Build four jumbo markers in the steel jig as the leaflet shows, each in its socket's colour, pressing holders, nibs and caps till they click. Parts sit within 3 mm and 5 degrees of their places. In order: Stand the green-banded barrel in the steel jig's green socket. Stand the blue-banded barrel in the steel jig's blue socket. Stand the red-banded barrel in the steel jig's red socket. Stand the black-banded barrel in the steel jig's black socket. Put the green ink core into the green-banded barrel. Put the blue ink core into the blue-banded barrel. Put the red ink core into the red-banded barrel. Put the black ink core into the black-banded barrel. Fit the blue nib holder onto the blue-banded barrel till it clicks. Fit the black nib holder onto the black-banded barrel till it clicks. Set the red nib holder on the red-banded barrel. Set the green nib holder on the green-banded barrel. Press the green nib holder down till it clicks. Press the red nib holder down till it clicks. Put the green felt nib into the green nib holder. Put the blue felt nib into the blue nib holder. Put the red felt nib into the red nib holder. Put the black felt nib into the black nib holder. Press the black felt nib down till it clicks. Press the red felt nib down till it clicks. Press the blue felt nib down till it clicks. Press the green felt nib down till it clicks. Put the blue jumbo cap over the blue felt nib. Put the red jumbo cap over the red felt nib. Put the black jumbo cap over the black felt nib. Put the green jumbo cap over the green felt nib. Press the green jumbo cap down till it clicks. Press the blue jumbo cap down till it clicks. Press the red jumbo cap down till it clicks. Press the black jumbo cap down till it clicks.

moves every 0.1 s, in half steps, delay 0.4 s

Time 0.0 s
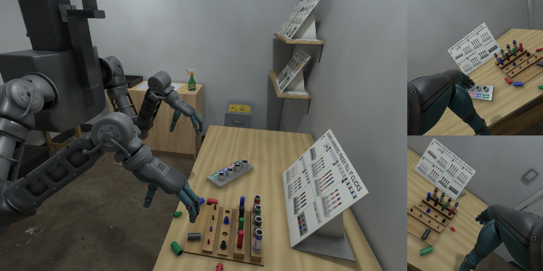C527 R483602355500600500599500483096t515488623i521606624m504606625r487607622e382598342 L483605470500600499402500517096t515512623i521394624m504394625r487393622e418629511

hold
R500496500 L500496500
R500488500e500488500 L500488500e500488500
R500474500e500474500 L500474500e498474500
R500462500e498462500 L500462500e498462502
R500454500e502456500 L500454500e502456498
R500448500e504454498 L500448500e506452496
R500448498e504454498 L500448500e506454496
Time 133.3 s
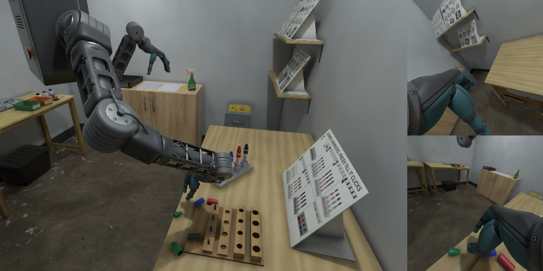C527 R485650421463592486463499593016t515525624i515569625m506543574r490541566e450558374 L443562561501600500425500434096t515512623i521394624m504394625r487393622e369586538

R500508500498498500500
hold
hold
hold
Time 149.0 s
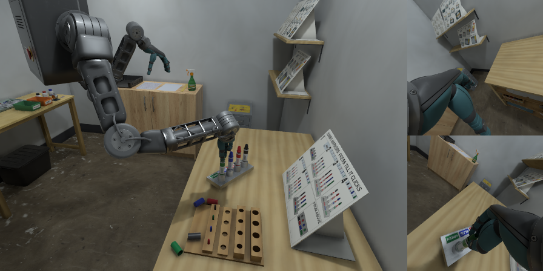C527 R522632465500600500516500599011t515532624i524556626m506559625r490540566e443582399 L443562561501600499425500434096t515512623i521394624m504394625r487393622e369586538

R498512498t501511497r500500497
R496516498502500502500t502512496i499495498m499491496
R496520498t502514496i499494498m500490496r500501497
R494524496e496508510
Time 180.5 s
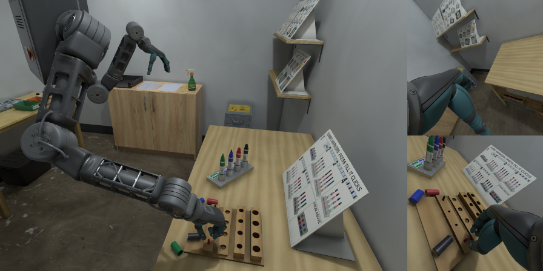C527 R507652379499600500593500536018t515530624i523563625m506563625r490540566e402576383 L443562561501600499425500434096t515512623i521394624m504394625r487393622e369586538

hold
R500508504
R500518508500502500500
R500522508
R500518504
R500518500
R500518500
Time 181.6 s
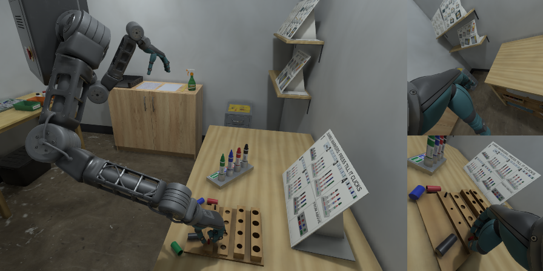C527 R507658380499600500594501535018t515530624i523563625m506563625r490540566e403577385 L443562561501600499425500434096t515512623i521394624m504394625r487393622e369586538

hold
Rt500505500i500496500m500495500
hold
Rt500505500i500496500m500495500
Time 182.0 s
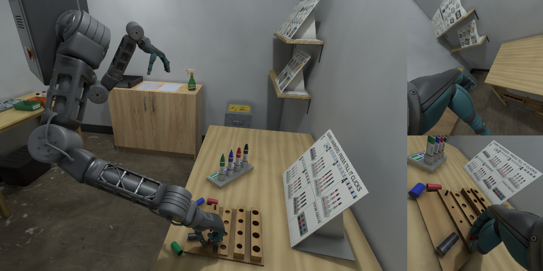C527 R507659380500600500594500535018t515530624i523563625m506563625r490540566e404578386 L443562561501600499425500434096t515512623i521394624m504394625r487393622e369586538

Rt500504500i500496500m500495500
Rt500504500i500496500m500495500
Rt500504500i500496500m500495500
Rt500504500i500496500m500496500
Rt500504500i500495500m500497500
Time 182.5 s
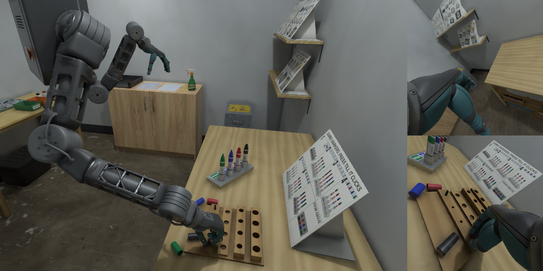C527 R507659380499600500594500535009t515535624i523559625m506558625r490540566e404578386 L443562561501600499425500434096t515512623i521394624m504394625r487393622e369586538

Rt500502499i500499499m500499499
Rt500503499m500499499r500500498
R500494500
R500484500i500499500m500498499r500500497
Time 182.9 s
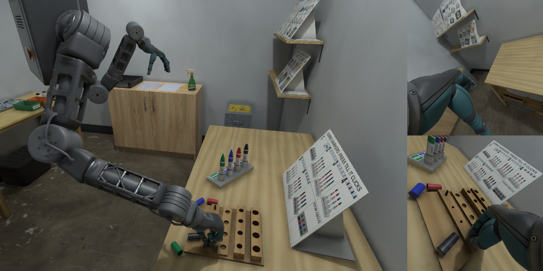C527 R507659380499600500594500535000t515539625i524555625m506552626r490540566e404578386 L443562561501600499425500434096t515512623i521394624m504394625r487393622e369586538

R500466500t500503499r500501498e488496498
R500446500500498500500
R506432516500496500500
R515426540500490500500
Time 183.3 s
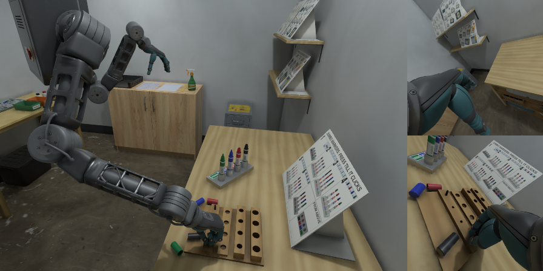C527 R507659380499600500594501535000t515540624i524555625m506552625r490540565e404578385 L443562561501600499425500434096t515512623i521394624m504394625r487393622e369586538

R525430566502486498500
R531442583502482498500
R532454593502482498500
R534462597500480500500
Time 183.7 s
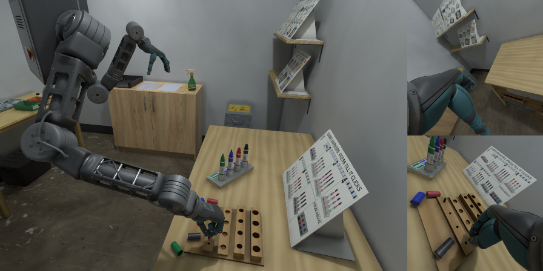C527 R507649381499600500593501536000t515541624i524555625m506551625r490541563e401576384 L443562561501600499425500434096t515512623i521394624m504394625r487393622e369586538

R536466599500478500500
R536468597502478498500
R536468599502478498500
R536468599502476498500e560512511
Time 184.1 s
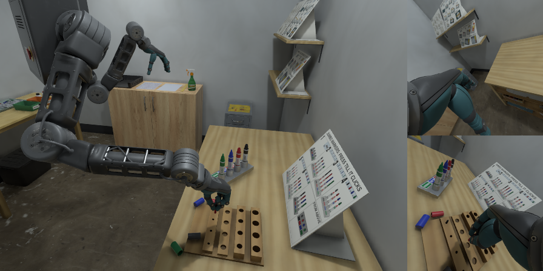C527 R513635400501600501588499548000t515541624i524555625m506551625r490541563e406576382 L443562561501600500425500434096t515512623i521394624m504394625r487393622e369586538

R536466599502476498500e564510513
R536466597502476498500e568506515
R534468597502476500500e572504517
R536468597502476500500e576502523
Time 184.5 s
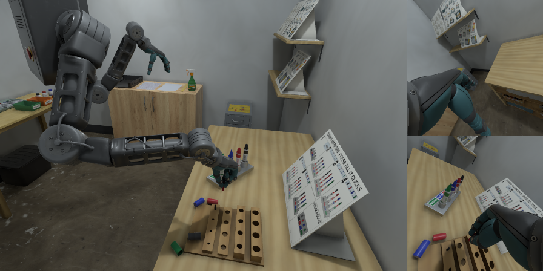C527 R520629418502600501580498560000t515541624i524555625m506551625r490541563e414577383 L443562561501600500425500434096t515512623i521394624m504394625r487393622e369586538

R536468597502476498500
R536466597502478498500
R534468599502478500500
R534470599502480500500
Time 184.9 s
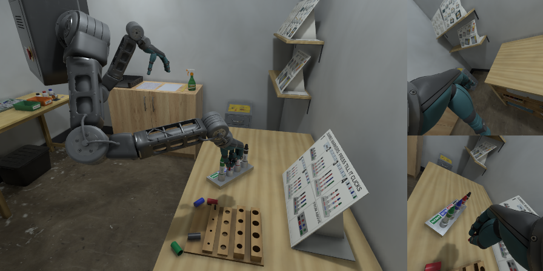C527 R527622438502600502568497573000t515541624i524555625m506551625r490541563e428579386 L443562561501600500425500434096t515512623i521394624m504394625r487393622e369586538

R536478597502482498500
R534486595502484498500
R529504581502486498500
R519524556502488500500e527506550
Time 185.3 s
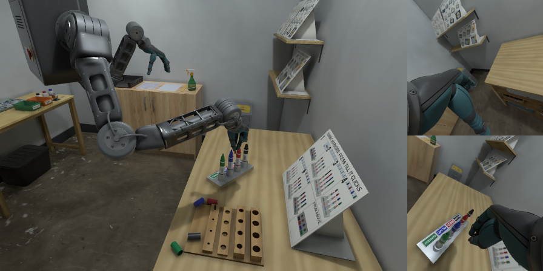C527 R534616459502600503555496584000t515541624i524555625m506551625r490541563e444578393 L443562561501600500425500434096t515512623i521394624m504394625r487393622e369586538

R509538532502492500500
R504534514
R502522502
R500510498
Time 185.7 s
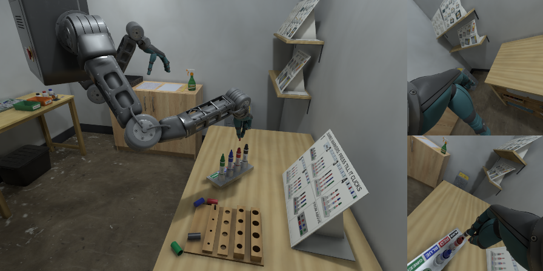C527 R541613478503600505544495590000t515541624i524555625m506551625r490541563e458577404 L443562561501600500425500434096t515512623i521394624m504394625r487393622e369586538

hold
hold
hold
hold
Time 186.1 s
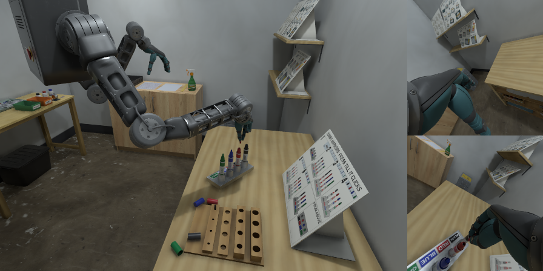C527 R543619483503600505541494591000t515541624i524555625m506551625r490541563e459578409 L443562561501600500425500434096t515512623i521394624m504394625r487393622e369586538

R498508498502500498500
R496514496504500496500
R494520496506500496500
R496518496506500496500
R498516498
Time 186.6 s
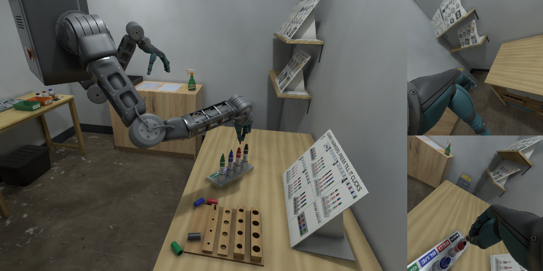C527 R543620483503600506541494591000t515541624i524555625m506551625r490541563e459578409 L443562561501600499425500434096t515512623i521394624m504394625r487393622e369586538

R498514500
R500512502
R500514500
R500516500
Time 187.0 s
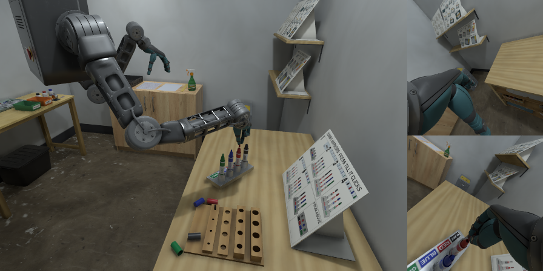C527 R542624482505599510540489591000t515541624i524555625m506551625r490541563e455580408 L443562561501600499425500434096t515512623i521394624m504394625r487393622e369586538

R500516500
R500512500
R500508500
hold
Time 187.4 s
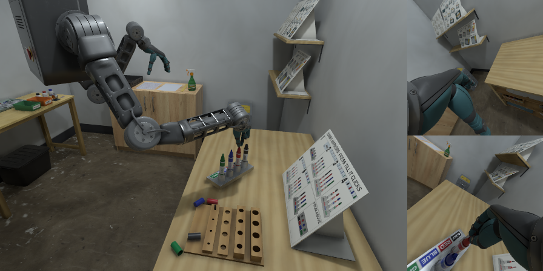C527 R542627482505599510541489591000t515541624i524555625m506551625r490541563e455580409 L443562561501600499425500434096t515512623i521394624m504394625r487393622e369586538

R500502500
hold
hold
hold
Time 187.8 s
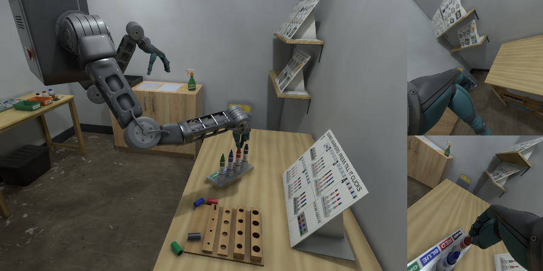C527 R542629482505599510540489591000t515541624i524555625m506551625r490541563e455581409 L443562561501600499425500434096t515512623i521394624m504394625r487393622e369586538

Rt500501500i499499500m500501500
Rt500494500i500505500m500507501r500500501
Rt500488500i501511500m500514500r500499503
Rt500486500i501512500m500515500
Ri500509500m500513500
Rm500506500
Ri499501500m500501500
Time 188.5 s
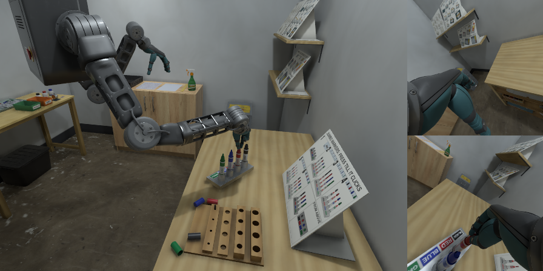C527 R542629482505599510540489591003t515538624i524558626m506555625r490541563e455581409 L443562561501600499425500434096t515512623i521394624m504394625r487393622e369586538

hold
R500484498500502500500
R498456494500504500500
R487450470498512500500
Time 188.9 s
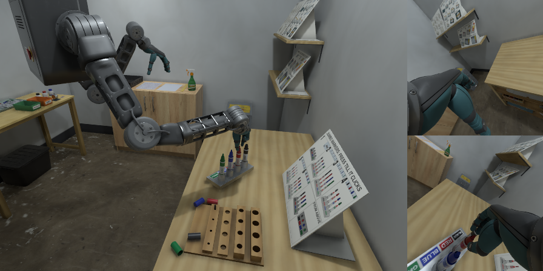C527 R542629482505599510540489591027t515526624i524568626m506569625r490540566e455581409 L443562561501600499425500434096t515512623i521394624m504394625r487393622e369586538

R469468435496524502500
R456498409496534504500t500504500i500495500m500496500
R454518399498540504500
R456530401498544504500t500501500i500498499m500499500e403516466
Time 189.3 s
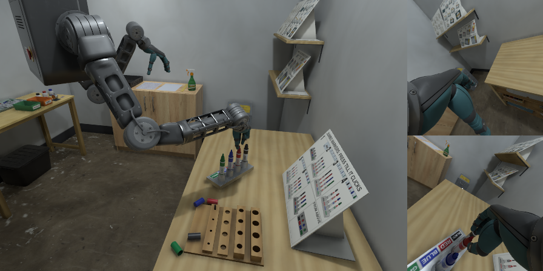C527 R542625481506599510542489590027t515526624i524568626m506568625r490540566e455580408 L443562561501600499425500434096t515512623i521394624m504394625r487393622e369586538

R454536401496546504500t501509498i499495499m500497499r500500499
R454540403496548504500t500501500i500499500m500499500r500500501
R456538401496550504500t500508498i499496499m500496499r500500499
R458540403498550504500t499497501i500501500m500501501r500500501
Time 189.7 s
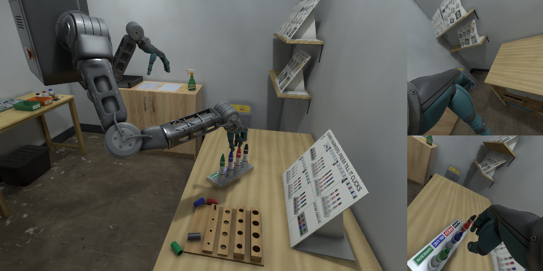C527 R534622465506600506561492579021t515529624i524565626m506565625r490540566e441581396 L443562561501600499425500434096t515512623i521394624m504394625r487393622e369586538

R458542403498548504500m500500501
R458548407498544506500m500501501
R461552413498540504500e444492499
R469558431498532504500e464486485
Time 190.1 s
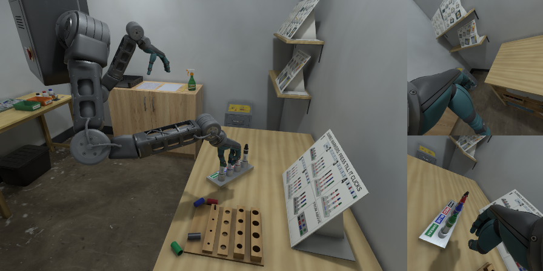C527 R525630444504600502585495553014t516533623i523562625m506563624r490540566e421584393 L443562561501600499425500434096t515512623i521394624m504394625r487393622e369586538

R479560452498524502500e484488484
R488554474500516502500e494498498
R494540492500508500500e500504508
R498524498
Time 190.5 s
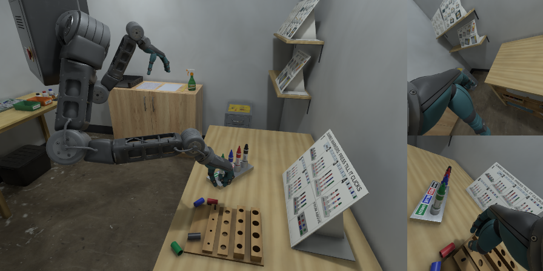C527 R516640425501600501597499523017t515531624i523563625m506563625r490540566e406584395 L443562561501600499425500434096t515512623i521394624m504394625r487393622e369586538

R500510500
hold
R502500502
hold
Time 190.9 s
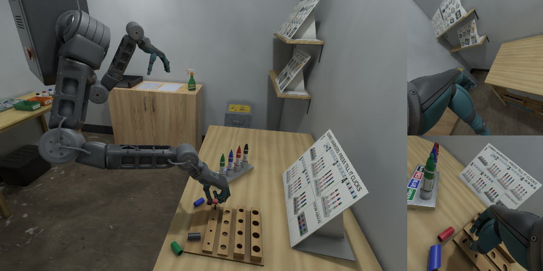C527 R513651417500600500599500511018t515530624i523563625m506563625r490540566e404583393 L443562561501600499425500434096t515512623i521394624m504394625r487393622e369586538

hold
hold
R500508504500502502500
R502516508
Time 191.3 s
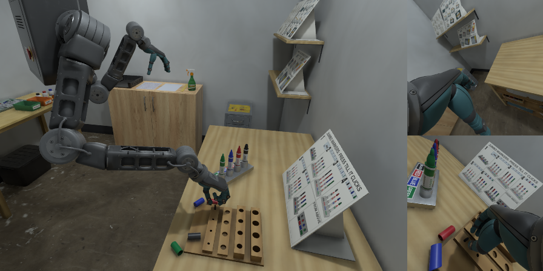C527 R513652417500600500599500511018t515530624i523563625m506563625r490540566e404583394 L443562561501600499425500434096t515512623i521394624m504394625r487393622e369586538

R502520508e508504502
R500520502e508498492
R498518498
R498518500
R500516502
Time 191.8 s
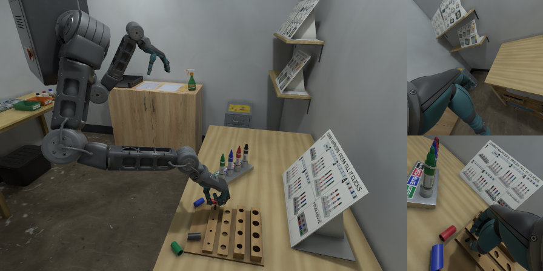C527 R513654418499600500600501510018t515530624i523563625m506563625r490540566e404584395 L443562561501600499425500434096t515512623i521394624m504394625r487393622e369586538

R500512502
hold
hold
hold
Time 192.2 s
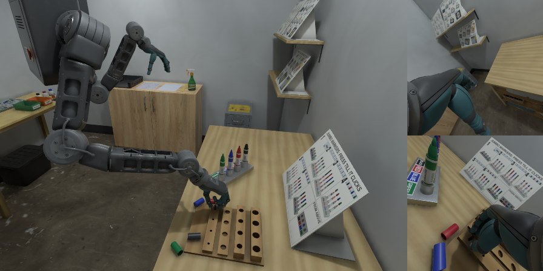C527 R513658419499600500600501510018t515530624i523563625m506563625r490540566e405584394 L443562561501600499425500434096t515512623i521394624m504394625r487393622e369586538

Rt500505500i501497500m500495500
hold
Rt500505500i500496500m500495500
Rt500504500i500496500m500495500
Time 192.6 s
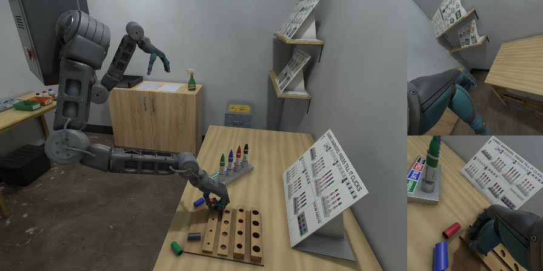C527 R513659419499600500600501510018t515530624i523563625m506563625r490540566e406584395 L443562561501600499425500434096t515512623i521394624m504394625r487393622e369586538

Rt500504500i500496500m500495500
Rt500504500i500496500m500495500
Rt500504500i500496500m500495500
Rt500505500i500496500
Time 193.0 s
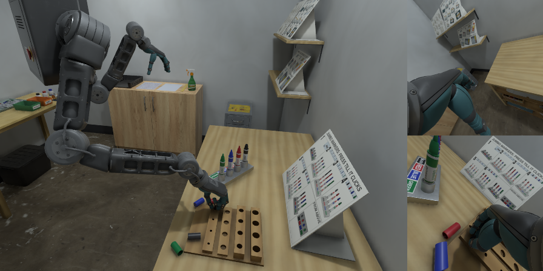C527 R513659419499600500600501510008t515536624i524559625m506558625r490540566e406584395 L443562561501600499425500434096t515512623i521394624m504394625r487393622e369586538

Rt500501499m500499499
Rt500503499i499500500m500499499r500500498
R500494500
R500484500t500505499i499499499m500497499r500500497
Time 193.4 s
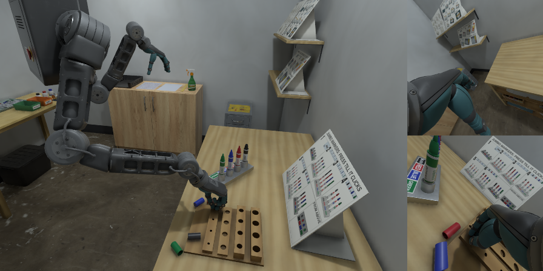C527 R513659419499600500600501510000t515539625i524554625m506552626r490540566e406584395 L443562561501600499425500434096t515512623i521394624m504394625r487393622e369586538

R500466498r500501498
R500448500
R508434512500498500500
R519424534500496500500
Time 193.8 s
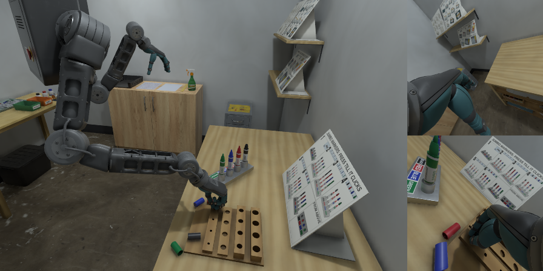C527 R513658419499600500600501510000t515541624i524555626m506551625r490540564e405584395 L443562561501600499425500434096t515512623i521394624m504394625r487393622e369586538

R533424559500494498500
R541434575500492498500
R545448581500492498500
R549454585500490498500
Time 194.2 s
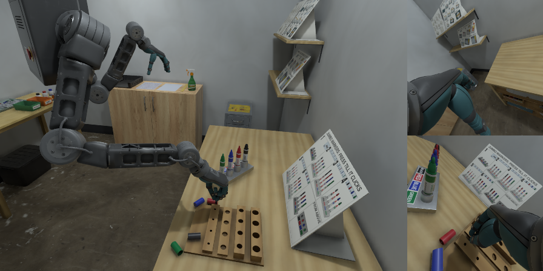C527 R514647420499600500599501510000t515542624i524555625m506549625r490541563e405583393 L443562561501600499425500434096t515512623i521394624m504394625r487393622e369586538

R549458587500490498500
R549460587500490498500
R549460587500490498500
R548460589502490498500
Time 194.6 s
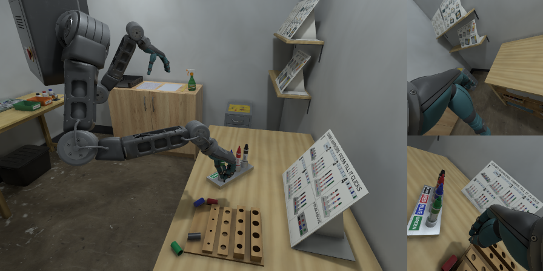C527 R523634436501600500599499516000t515542624i524555625m506549625r490541563e413585396 L443562561501600500425500434096t515512623i521394624m504394625r487393622e369586538

R549460587502490498500
R547460587502490498500
R548460589500490498500
R548462589500492498500
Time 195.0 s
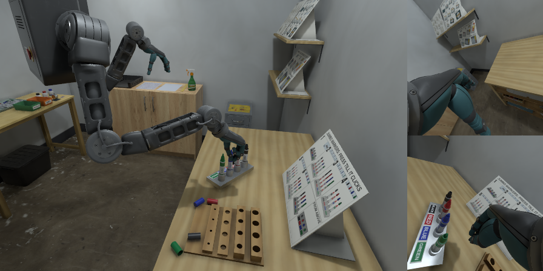C527 R534624457502600500597498524000t515542624i524555625m506549625r490541563e431588406 L443562561501600500425500434096t515512623i521394624m504394625r487393622e369586538

R549468587502492496500
R545478585502492498500
R539498573500494498500
R529520553500496498500
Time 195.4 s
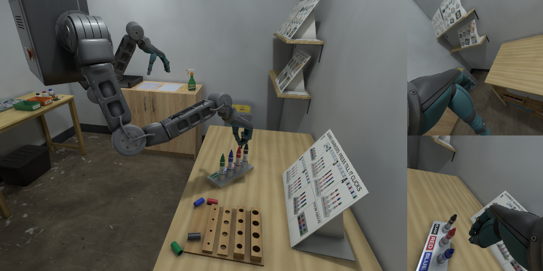C527 R543617473503600500595497530000t515542624i524555625m506549625r490541563e442588414 L443562561501600500425500434096t515512623i521394624m504394625r487393622e369586538

R514534528
R504532510
R500522502
hold
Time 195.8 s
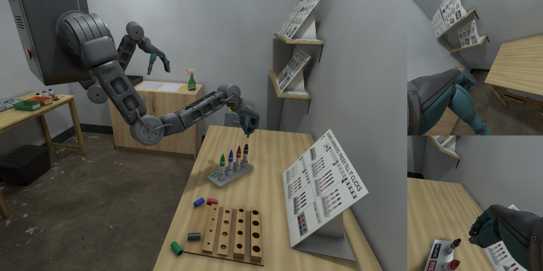C527 R552614490505600501594495535000t515542624i524555625m506549625r490541563e454585427 L443562561501600500425500434096t515512623i521394624m504394625r487393622e369586538

hold
R500500500
hold
hold
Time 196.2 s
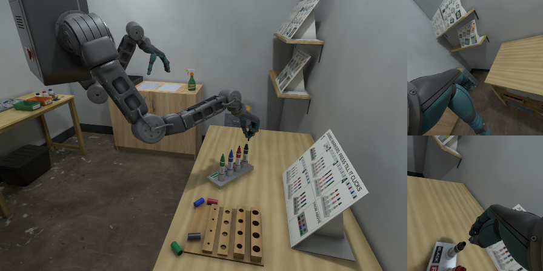C527 R553619492505600501593495535000t515542624i524555625m506549625r490541563e455585430 L443562561501600500425500434096t515512623i521394624m504394625r487393622e369586538

R498506500502498498500
R494514500504498494500
R492518498504500492500
R492516500502500492500
R496514500
R500514500
R500514500
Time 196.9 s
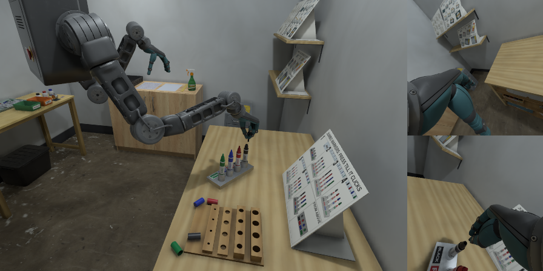C527 R552621492507600503593492536000t515542624i524555625m506549625r490541563e453586429 L443562561501600499425500434096t515512623i521394624m504394625r487393622e369586538

R500514500
R500516500
R500518500
R500514500
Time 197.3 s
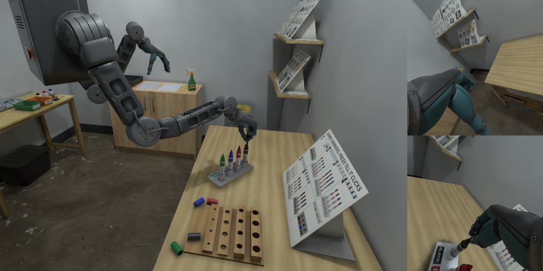C527 R552624492511599504593489536000t514542624i524555625m506549625r490541563e451587428 L443562561501600499425500434096t515512623i521394624m504394625r487393622e369586538

R500510500
hold
hold
hold
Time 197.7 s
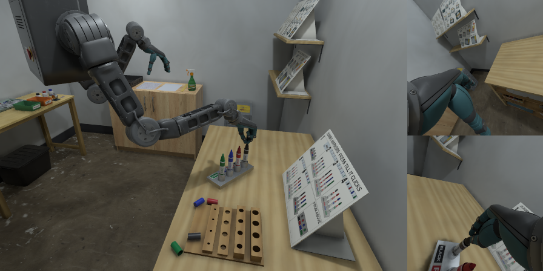C527 R552627492511599504593489536000t514542624i524555625m506549625r490541563e450587428 L443562561501600499425500434096t515512623i521394624m504394625r487393622e369586538

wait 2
Rt501501500i500499500m500502501
Rt501494500i500504500m500508501r500500501
Rt500487500i500511500m500514500r500499503
Rt500485500i500512500m500515500
Ri500509499m500514500
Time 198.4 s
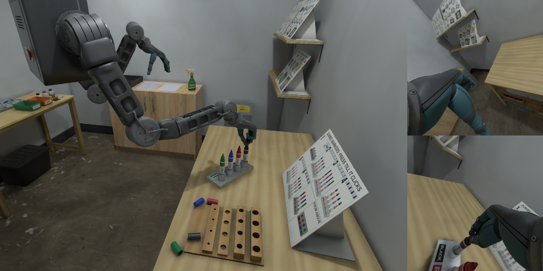C527 R552628492511599504593489536000t514542624i524555625m506549625r490541563e450587428 L443562561501600499425500434096t515512623i521394624m504394625r487393622e369586538

Ri500504500m500507500
Ri500501500m500502500
hold
R500496500
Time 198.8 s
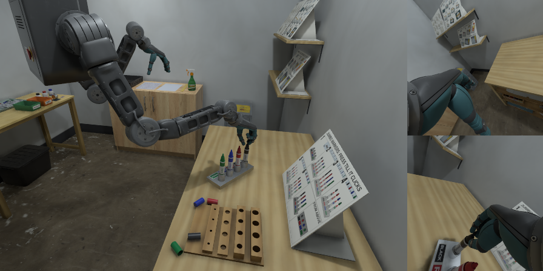C527 R552628492511599504593489536018t515531624i524565626m506562625r490540565e450587428 L443562561501600499425500434096t515512623i521394624m504394625r487393622e369586538

R500488500
R502478500
R502466500
R500464500
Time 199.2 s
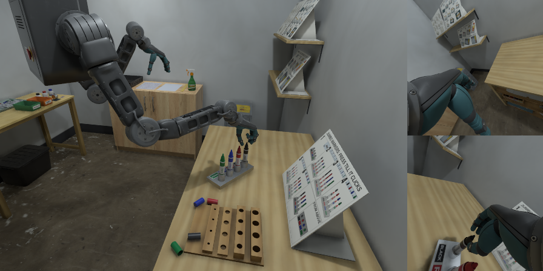C527 R552628492511599504593489536028t515526624i524568625m506568625r490540566e450587428 L443562561501600499425500434096t515512623i521394624m504394625r487393622e369586538

R500470500
R500484500
hold
hold
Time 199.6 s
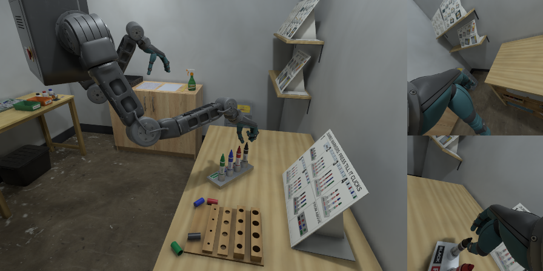C527 R552624492511599504593489536028t515526624i524568625m506568625r490540566e451587428 L443562561501600499425500434096t515512623i521394624m504394625r487393622e369586538

R500500498
hold
hold
hold
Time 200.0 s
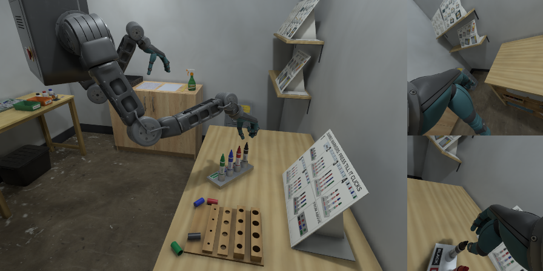C527 R552620492511599504593489536028t515526624i524568625m506568625r490540566e451586428 L443562561501600499425500434096t515512623i521394624m504394625r487393622e369586538

Rt504502500i500504501m500500501
Rt527513498i501523500m500514504r500499507
Rt546533486i503549491m500539503r499508533
Rt545550469i502558479m499567488r495549553
Rt520558458i501545477m498560479r494593530
Rt493547463i500525481m498541476r494590498
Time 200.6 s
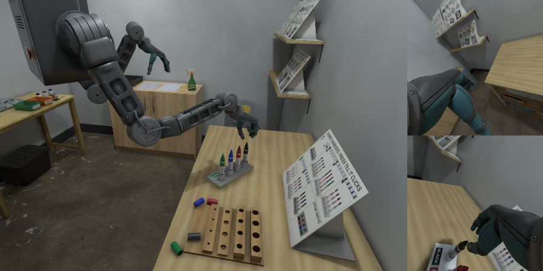C527 R552620492511599504593489536028t518527624i524571626m506569626r490540566e451586427 L443562561501600499425500434096t515512623i521394624m504394625r487393622e369586538

Rt485527479i500510490
Rt493508494i500505494m500508492r499515489
Rt496503499r499507493
Rr500505494 L500502500
